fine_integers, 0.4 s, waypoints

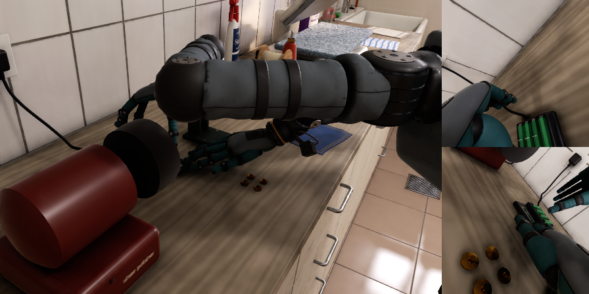R 297 323 -26, 9 25 -96, 15 95 26, 29, tips 56 103 74, 26 141 100, 4 153 101, -18 145 97, -39 121 88. L 364 491 66, -21 19 -96, -58 -81 -4, 94, tips 15 9 124, 21 -98 127, 4 -102 125, -12 -103 122, -28 -102 104. Camera -345 528 449, 83 -23 -50, -24 -97 5
29692,32276,-2635,2426,30316,3978,2879,5599,10350,7432,2626,14137,9977,440,15321,10143,-1759,14507,9719,-3918,12062,8822,36353,49060,6571,-28532,9035,4031,9386,1512,888,12389,2060,-9762,12663,379,-10234,12544,-1231,-10276,12169,-2839,-10171,10375

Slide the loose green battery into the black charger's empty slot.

29694,32081,-3006,2451,30387,3640,1388,5599,10345,7439,2726,14371,9619,542,14368,11099,-1763,14519,9706,-3964,12291,8485,35611,48921,6375,-30177,2827,2796,9403,1508,895,12386,2086,-10192,12511,375,-10215,12505,-1235,-10273,12168,-2836,-10195,10409
